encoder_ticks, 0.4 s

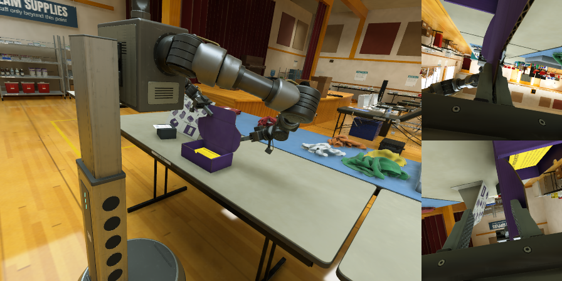R joints 70 46 -98 83 -26 39 44, 542 -174 973, -3 89 -46, -100 -4 0, 56. L joints 67 43 -84 103 -30 16 59, 512 65 1050, 3 -89 -45, 100 3 0, 2. Torso joints 846. Base. Camera -341 -809 1319, 66 67 -33, 73 -67 11
2840,2568,934,2990,1748,2497,2551,56,2816,2538,1091,3223,1702,2235,2723,2,846,0,0,2048

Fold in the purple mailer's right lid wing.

2805,2570,962,3098,1766,2392,2584,56,2812,2540,1091,3225,1706,2226,2726,0,846,0,0,2048
